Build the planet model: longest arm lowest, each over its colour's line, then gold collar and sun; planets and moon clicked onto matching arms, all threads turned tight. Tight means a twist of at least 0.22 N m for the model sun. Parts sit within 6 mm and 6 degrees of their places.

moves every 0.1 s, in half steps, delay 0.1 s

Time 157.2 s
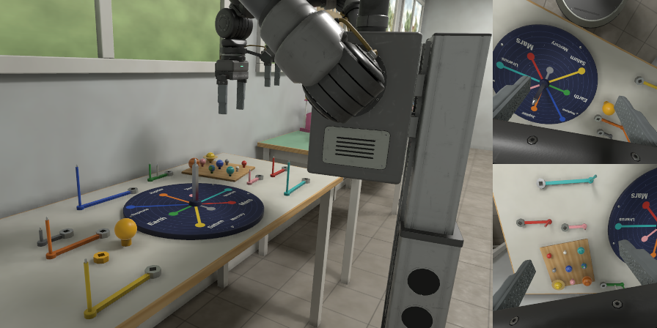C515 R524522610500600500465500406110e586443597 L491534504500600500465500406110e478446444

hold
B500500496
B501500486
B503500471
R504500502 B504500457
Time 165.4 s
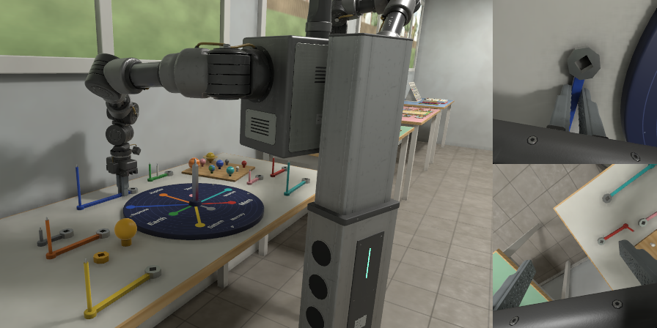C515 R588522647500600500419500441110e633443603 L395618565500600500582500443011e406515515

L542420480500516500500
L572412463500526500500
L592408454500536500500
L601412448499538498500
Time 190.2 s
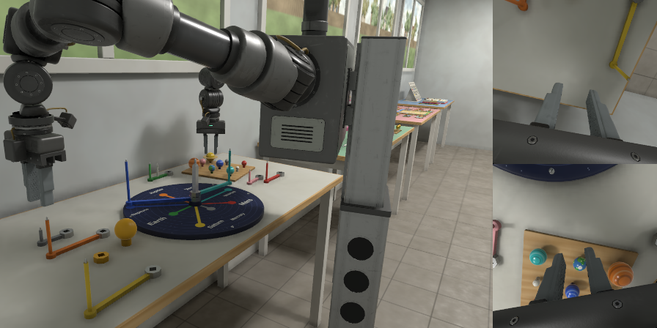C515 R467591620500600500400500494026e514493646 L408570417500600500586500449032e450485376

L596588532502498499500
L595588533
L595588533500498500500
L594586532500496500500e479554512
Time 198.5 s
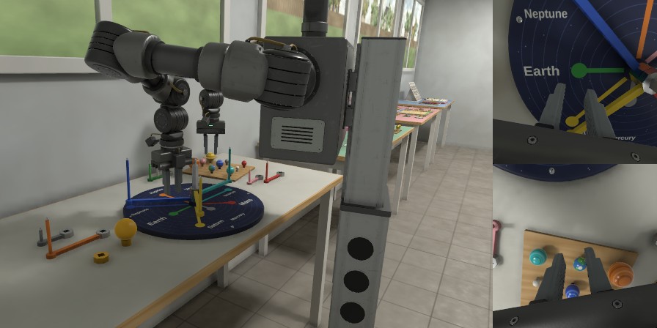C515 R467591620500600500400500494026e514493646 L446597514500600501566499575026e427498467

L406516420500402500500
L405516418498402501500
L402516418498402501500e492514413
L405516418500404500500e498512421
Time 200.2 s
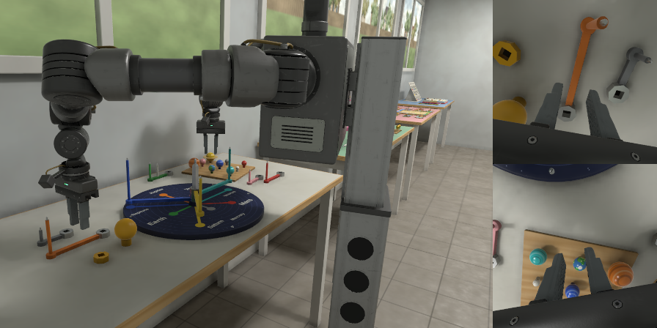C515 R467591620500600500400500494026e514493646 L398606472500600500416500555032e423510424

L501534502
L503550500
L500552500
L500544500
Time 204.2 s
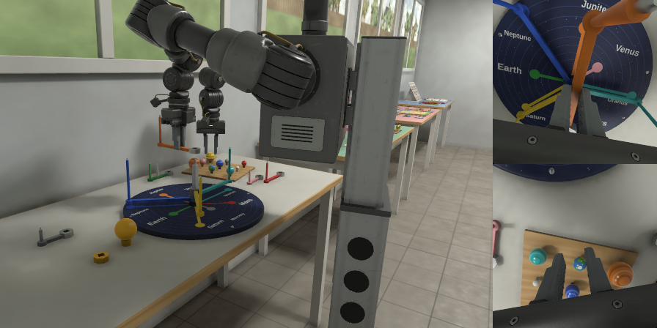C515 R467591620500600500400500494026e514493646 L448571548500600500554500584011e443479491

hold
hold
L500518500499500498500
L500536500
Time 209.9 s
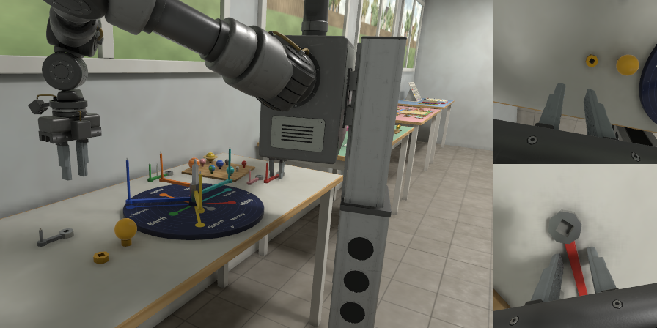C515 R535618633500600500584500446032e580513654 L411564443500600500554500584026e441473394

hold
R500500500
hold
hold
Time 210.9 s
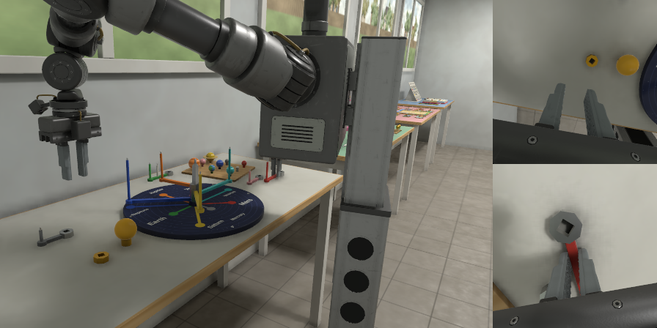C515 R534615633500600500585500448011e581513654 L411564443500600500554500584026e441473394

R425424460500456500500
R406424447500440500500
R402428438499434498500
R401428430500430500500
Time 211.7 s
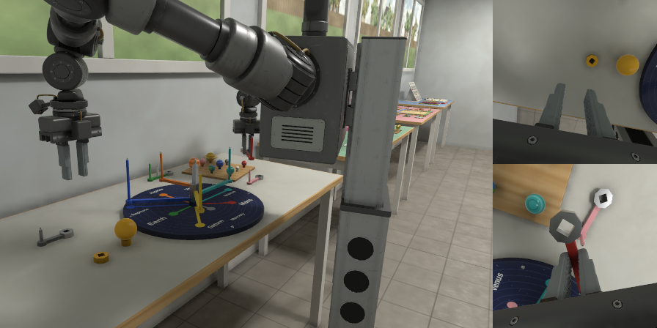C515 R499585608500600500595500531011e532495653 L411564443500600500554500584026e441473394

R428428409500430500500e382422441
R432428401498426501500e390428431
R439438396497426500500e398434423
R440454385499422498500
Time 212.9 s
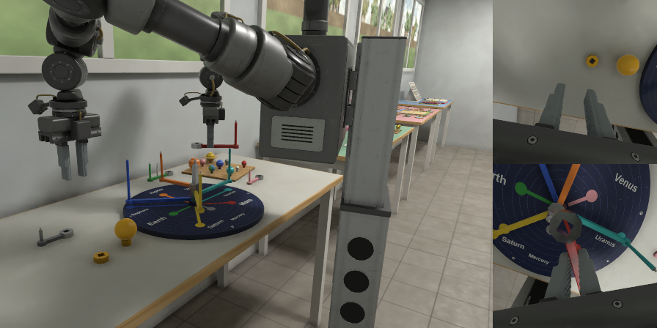C515 R473569545500600500484500599011e476475601 L411564443500600500554500584026e441473394

R498518477500488500500
R499510491500494500500
R499504498498498501500
R501500502
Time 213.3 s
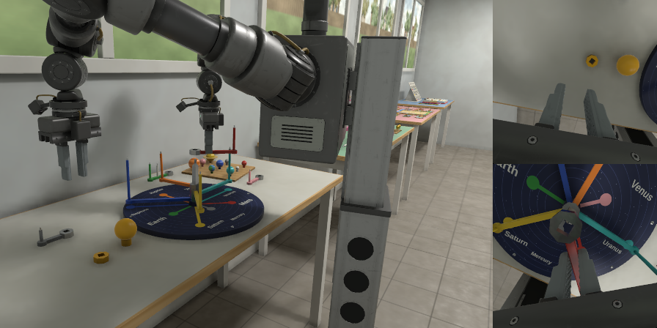C515 R472572542500600500478500598011e474477597 L411564443500600500554500584026e441473394

hold
hold
R500516500500502500500
R500532500500504500500
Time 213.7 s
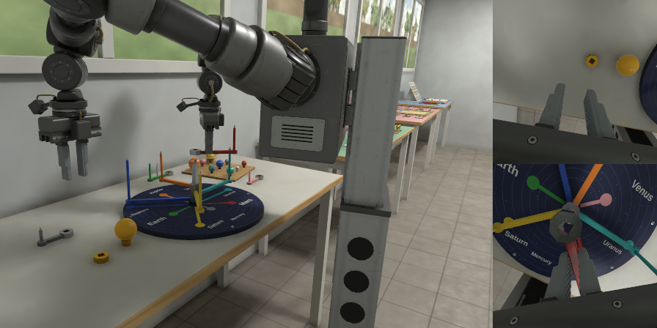C515 R472572542500600500478500598011e474477597 L411564443500600500554500584026e441473394

R501546502
R498550501
R501558502
R502560499
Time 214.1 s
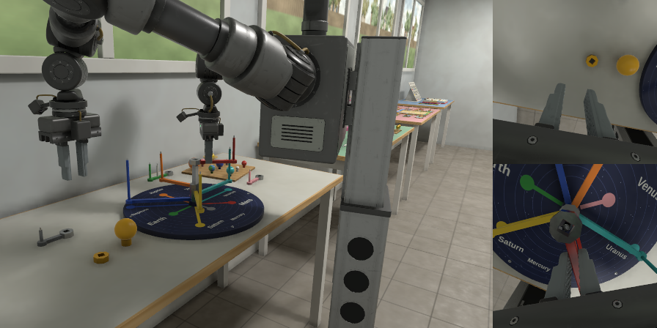C515 R472581542500600500480500598011e471484597 L411564443500600500554500584026e441473394

R502562499e487550492
R500560500e489548488
R500548500
R500532500
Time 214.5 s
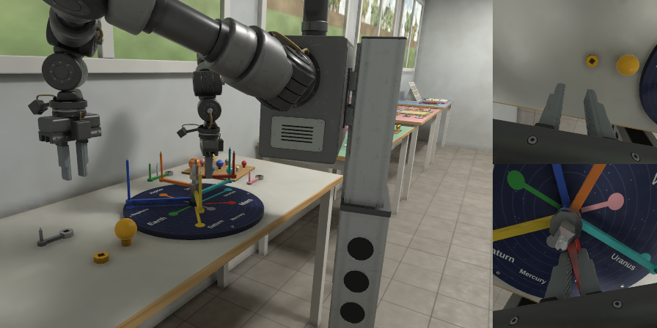C515 R472595542500600500480500598011e468497595 L411564443500600500554500584026e441473394

R502516499
hold
hold
R500500500500500500515
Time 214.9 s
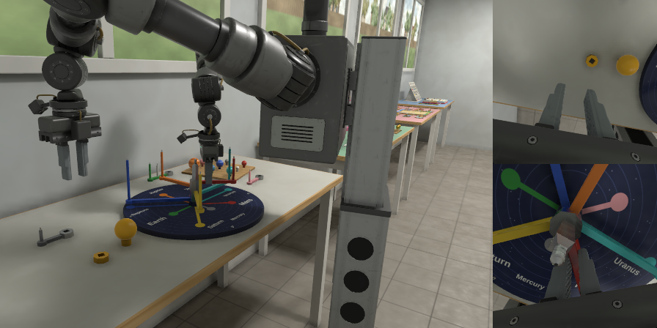C515 R472597542500600500480500598011e468499595 L411564443500600500554500584026e441473394

hold
hold
hold
R500494500
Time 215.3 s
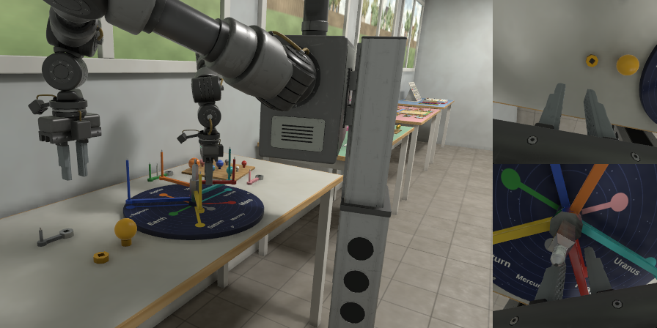C515 R472597542500600500480500598026e468499595 L411564443500600500554500584026e441473394

R501474502500502500500
R498448504500504500500
R490414514500512500500
R481396528500524500506
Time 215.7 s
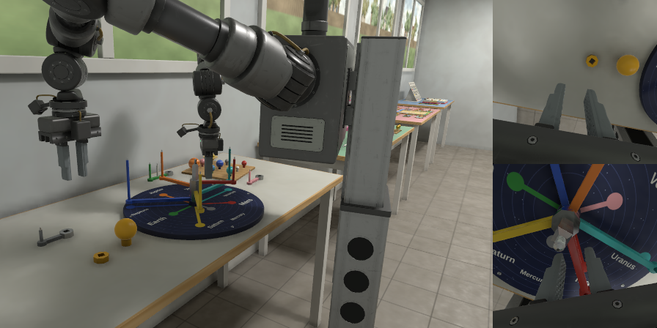C515 R472590542500600500482500598026e469494596 L411564443500600500554500584026e441473394

R465410554500544500500
R448446576500562500500e548458567
R434492596500578497500e541496571
R428522605500586497500e534522564
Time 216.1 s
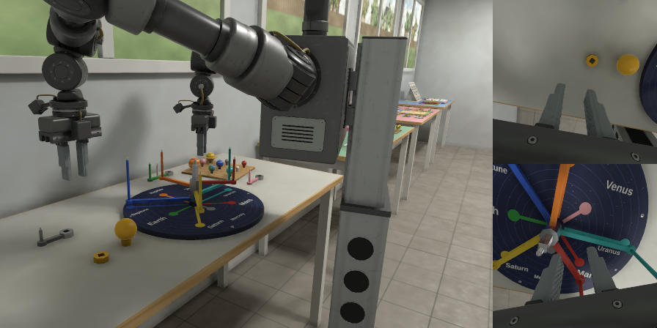C515 R464575554499600500515500599032e477481606 L411564443500600500554500584026e441473394

R426538609500592500500
R426540609501592502500
R424540611501592502500
R424540611503592500500
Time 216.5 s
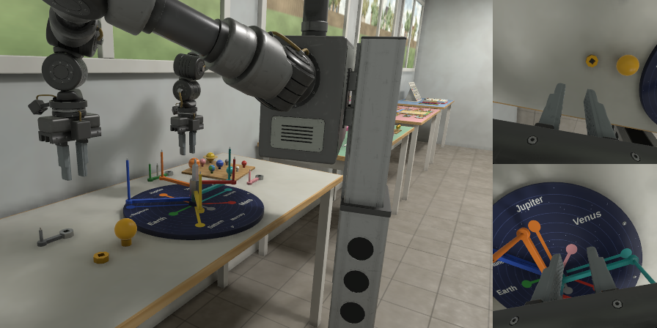C515 R449582575501600499570500571032e483487619 L411564443500600500554500584026e441473394

R424542611503592500500
R422542612501592502500
R422542612501592502500
R424540611501594502500e480544482
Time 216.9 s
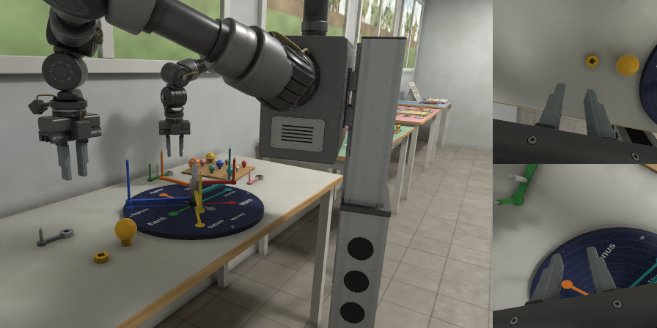C515 R434590597501600499599500516032e484496623 L411564443500600500554500584026e441473394

R426542607503590500500e466546463
R430542599503584500500e458550444
R444540577501566502500e458552444
R462534549501542502500e465548447
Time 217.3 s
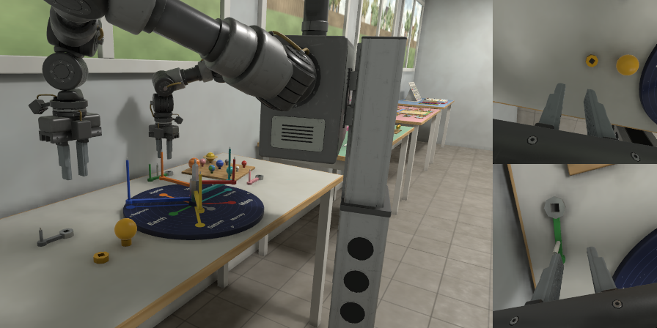C515 R420598618501600499591499458032e478506617 L411564443500600500554500584026e441473394

R480522524501522502500e481530467
hold
R498500501
hold
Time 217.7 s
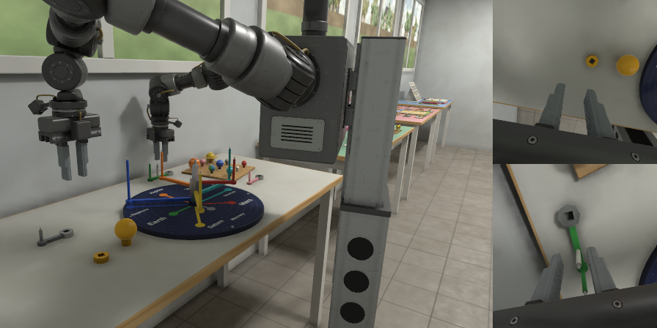C515 R416601622500600499584499445032e474512609 L411564443500600500554500584026e441473394

hold
R500524497
R500546497
R503568498502498499500
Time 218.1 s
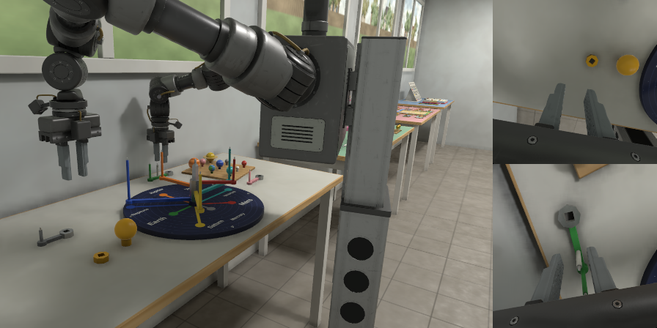C515 R417605622500600499584499445032e474515608 L411564443500600500554500584026e441473394

R500572500
R500562500
R498544501
R497518500
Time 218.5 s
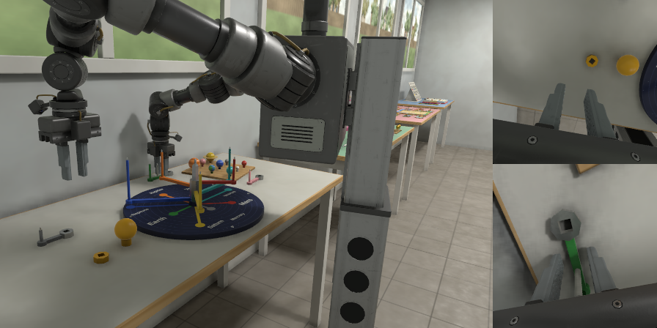C515 R417617622501600500584499446032e472523604 L411564443500600500554500584026e441473394

R502508499
hold
R500500500500500500468
hold
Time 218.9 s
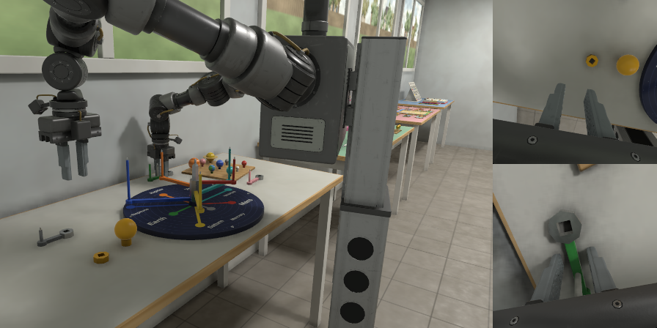C515 R417618622500600500584500446032e472526602 L411564443500600500554500584026e441473394

hold
hold
R501498502
hold
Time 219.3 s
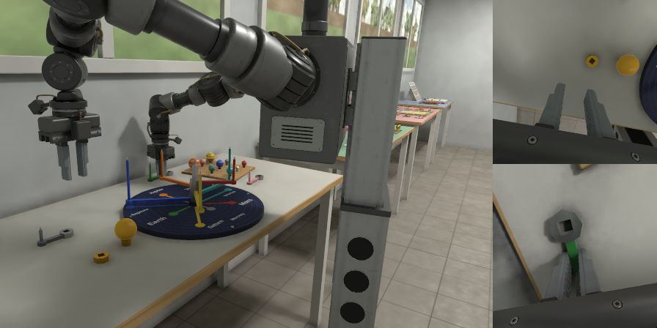C515 R417618622500600500584500446011e472526602 L411564443500600500554500584026e441473394

hold
hold
R501474494
R507450485
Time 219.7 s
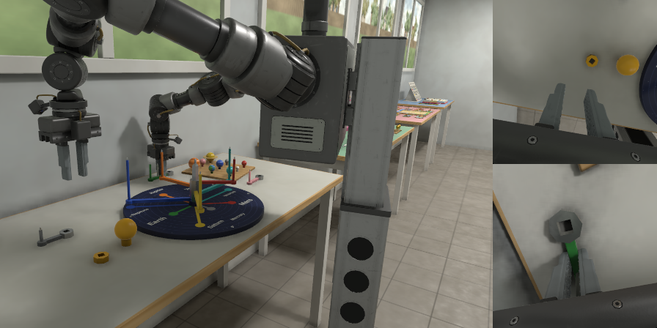C515 R417618622501600500584500446011e472526602 L411564443500600500554500584026e441473394

R516424464
R529412438
R537402417e535416559
R540404405e525416539
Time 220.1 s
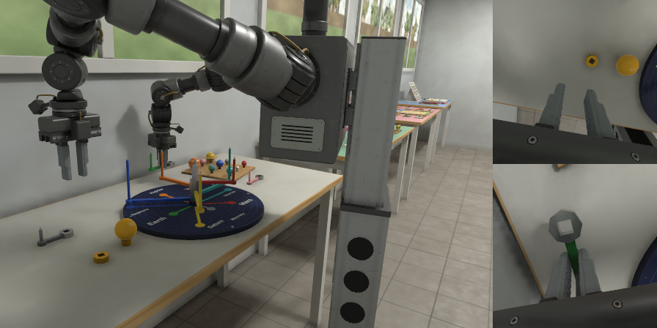C515 R420603614500600500584500446011e476514613 L411564443500600500554500584026e441473394

R544408400e517414517
R544410400e511412502
R545412402499500498500e506412488
R544410400e504410478
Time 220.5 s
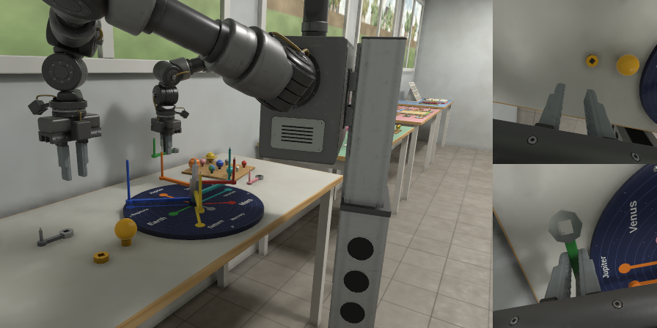C515 R428585594499600501584501446011e481497618 L411564443500600500554500584026e441473394

R546418396e500414466
R548426392e497426461
R551450382e488452455
R554474376e476478449
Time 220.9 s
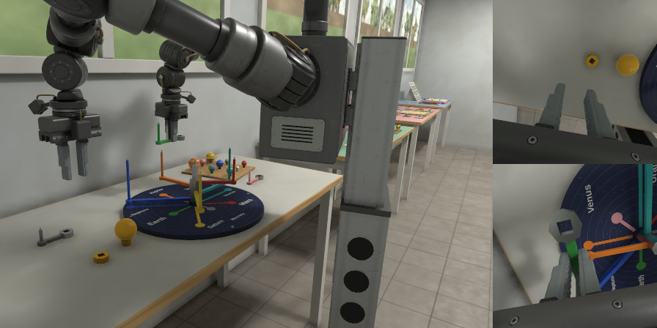C515 R439568571499600500584501446011e481478611 L411564443500600500554500584026e441473394

R556494372e468490437
R554500373
R552504380
R547504390
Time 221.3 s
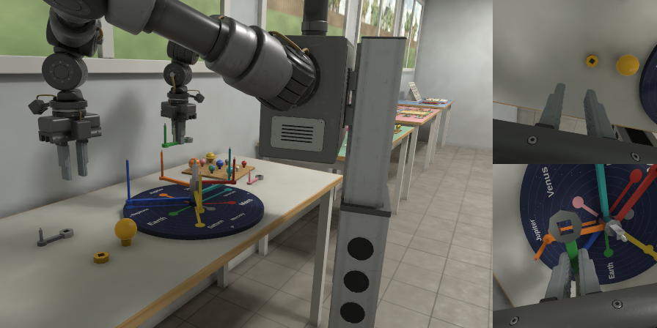C515 R448567549499600500584501446011e476477602 L411564443500600500554500584026e441473394

R539510413
R530518435
R520522459
R511520477
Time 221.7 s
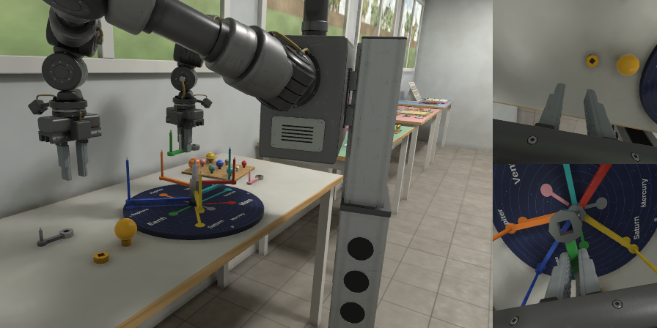C515 R455570533500600500584500446011e470479589 L411564443500600500554500584026e441473394

R506512491
hold
hold
R500498500
hold
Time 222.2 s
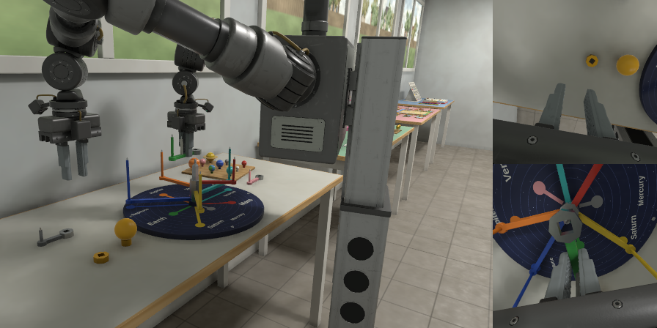C515 R456572531500600500584500446011e469481586 L411564443500600500554500584026e441473394

R500508500
R500528500
R500546500
R498556501e488536494
R500560500e488540494
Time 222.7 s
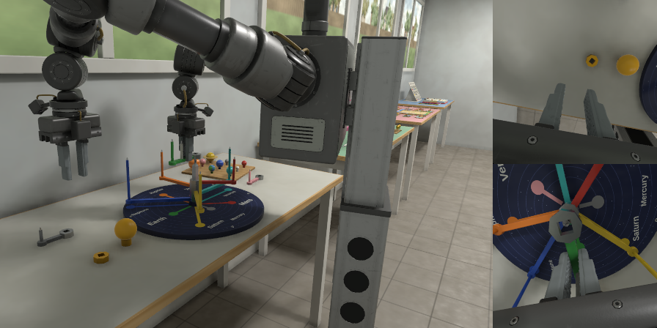C515 R456578531500600500584500446011e467486586 L411564443500600500554500584026e441473394

R500564500e488546494
R502562499e490548493
R500548500
R500530500
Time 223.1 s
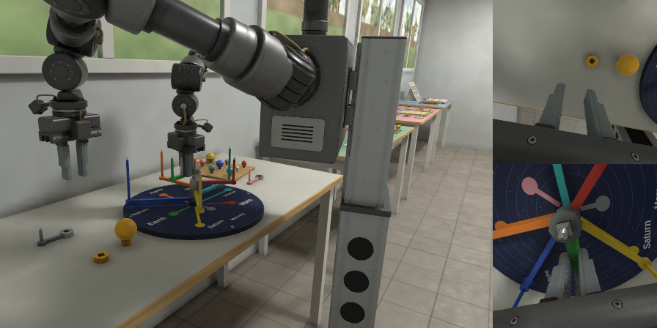C515 R456589531500600500584500446011e465493584 L411564443500600500554500584026e441473394

hold
hold
hold
hold
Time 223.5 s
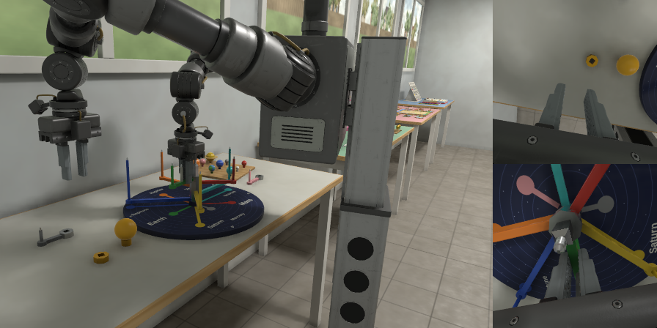C515 R456593531500600500584500446011e465496584 L411564443500600500554500584026e441473394

R500500500500500500515
hold
hold
hold
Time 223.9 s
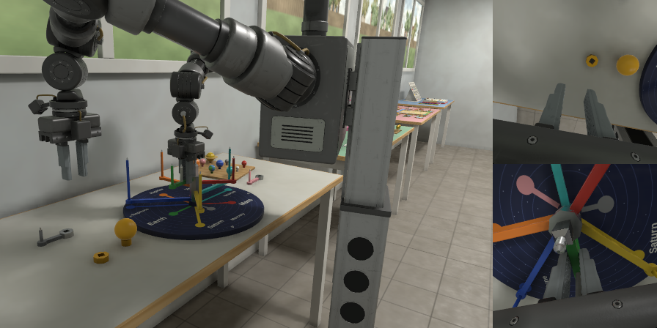C515 R456593531500600500584500446021e465496584 L411564443500600500554500584026e441473394

hold
R500484500
R500460500
R502428506
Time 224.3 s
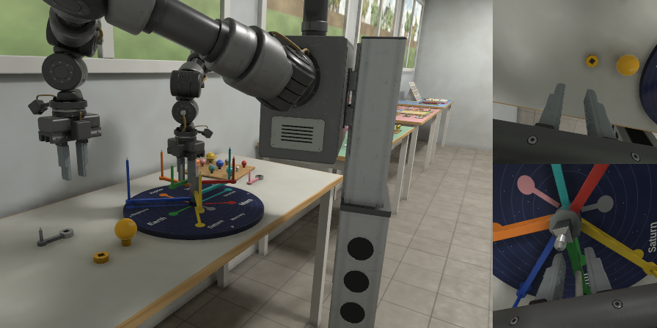C515 R456592531500600500584500446026e465496584 L411564443500600500554500584026e441473394

R506404515500500500506
R515404546e535422549
R528428581e545438581
R540460611500498500500e555464605
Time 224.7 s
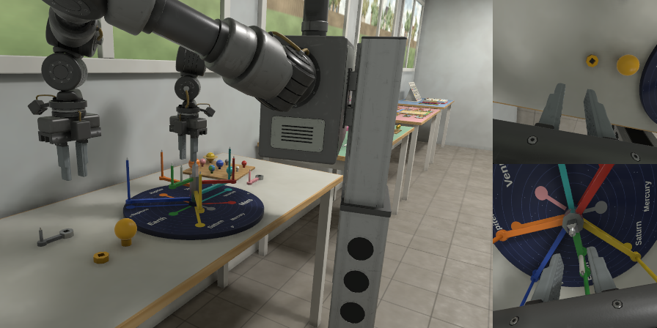C515 R458574536500600500584500446032e469483590 L411564443500600500554500584026e441473394

R549480627e565484618
R554492628e573494620
R560494626500498497500e582498616
R567496622e593490606
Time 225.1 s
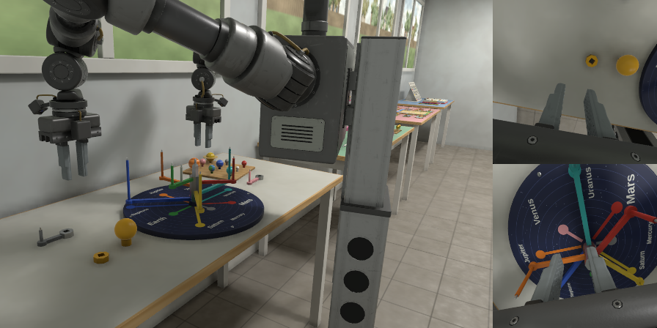C515 R469570564500600500585500447032e486478618 L411564443500600500554500584026e441473394

R569496618e604480598
R571508614500498500500e608496593
R573526610
R574550600
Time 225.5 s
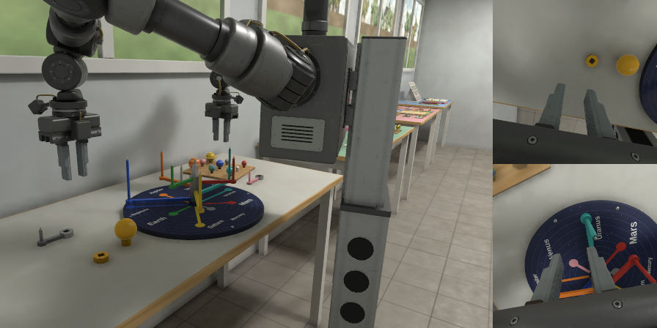C515 R483572587500600499586500448032e507478638 L411564443500600500554500584026e441473394

R573570593502498499500
R571580587
R575582584
R573580578
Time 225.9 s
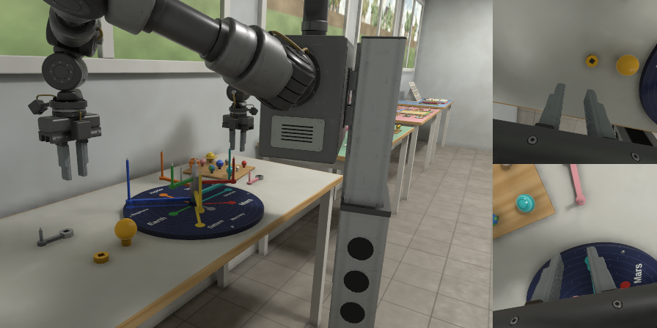C515 R495585603500600499586500449032e522490649 L411564443500600500554500584026e441473394

R575578574
R567566563
R550548546500498500500
R529528526
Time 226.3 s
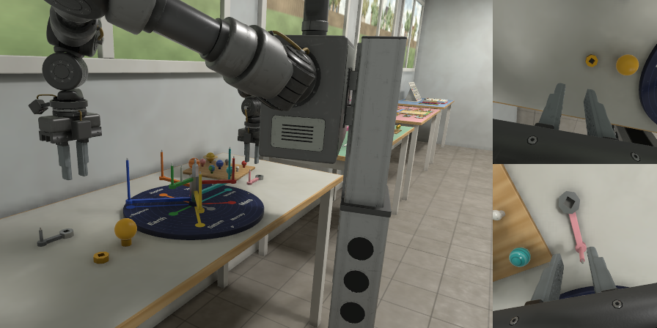C515 R511600617500600499586499450032e548505657 L411564443500600500554500584026e441473394

hold
R501502502
hold
hold
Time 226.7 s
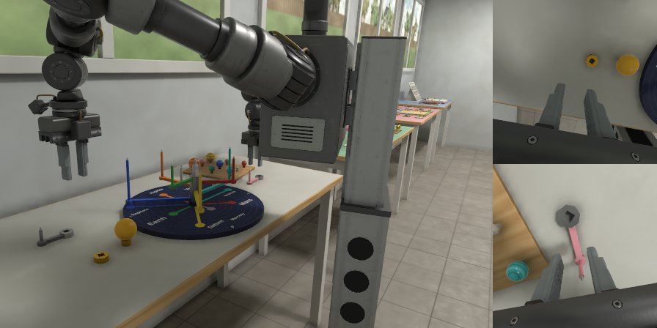C515 R512602619500600499587500450032e551506657 L411564443500600500554500584026e441473394

R500520500
R502544499501498502500
R502566499e486536498
R500570500e485540496
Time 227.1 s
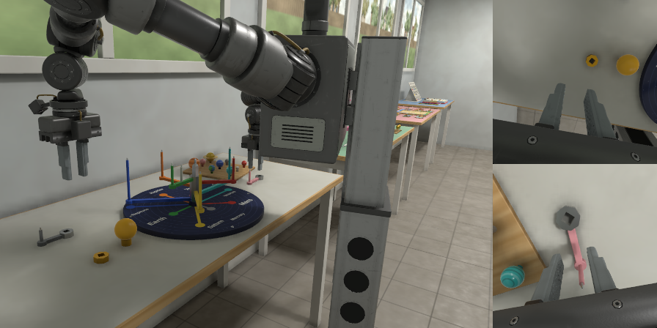C515 R512607619500600500587500451032e549508657 L411564443500600500554500584026e441473394

R500558500500500500500e488536496
R500538500e492524496
R502520499e498516497
hold
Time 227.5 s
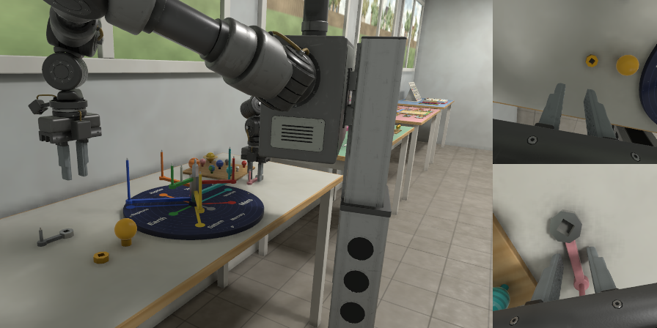C515 R512618619500600500587500451032e547515657 L411564443500600500554500584026e441473394

hold
R500500500500500500468
hold
hold
hold
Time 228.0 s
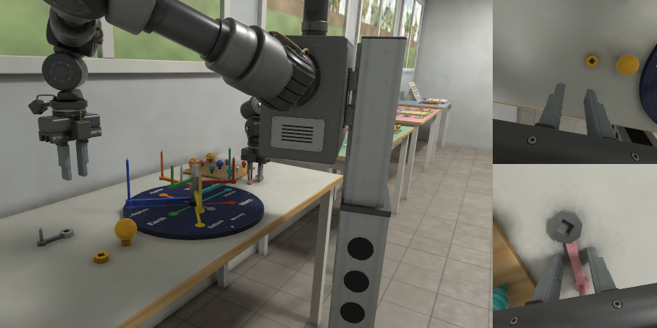C515 R512618619500600500587500451020e547516657 L411564443500600500554500584026e441473394

hold
hold
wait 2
R495476496500494500500
R489450491500484500500
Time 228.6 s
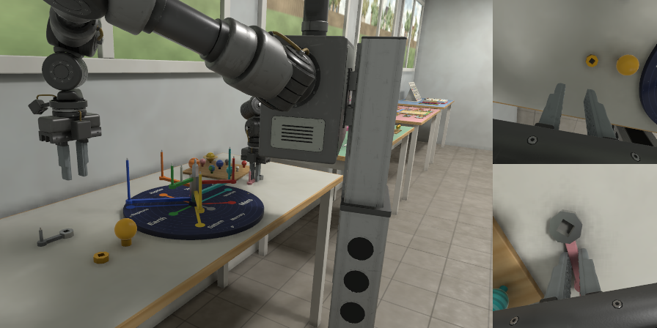C515 R512618619500600500587500451011e547516657 L411564443500600500554500584026e441473394

R469426478500456500500
R453418465500426500500
R438418454500404500500e416454486
R434424449502398499500e404450480
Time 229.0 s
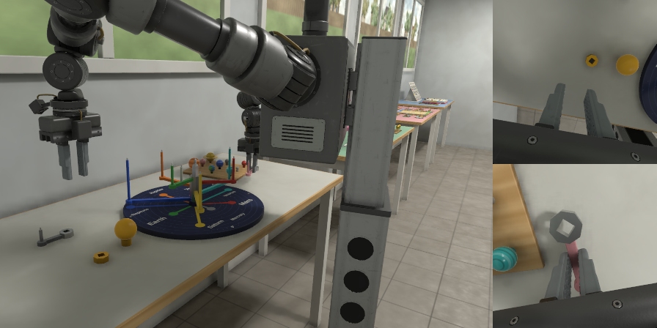C515 R507606615499600500597500476011e542510656 L411564443500600500554500584026e441473394

R436428448502396499500e404446472
R439430445500398500500e408430464
R442430446499398498500e419428462
R442428443500396500500e424434458
